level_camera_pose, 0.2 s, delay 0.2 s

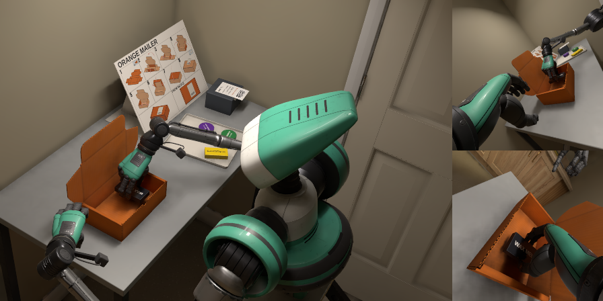R -142 1312 1351, -15 98 8, -50 -1 -87, 44, tips 15 17 124, 24 76 125, 7 76 125, -10 42 56, -22 42 51. L -243 1193 1064, 1 82 58, -1 58 -82, 57, tips 14 -11 124, 21 -83 125, 4 -83 125, -12 -84 121, -27 -86 109. Base. Camera 2158, 8 64 77, 99 -12 0
R465828588485598508450499413044t500500500i500500500m500500500r500500500l500500500 L439798516501582558499558418057t500500500i500500500m500500500r500500500l500500500 B500500500

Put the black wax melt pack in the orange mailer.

R464835588484598508450499413030t502526494i499487498m499487496l501499501 Li500499500
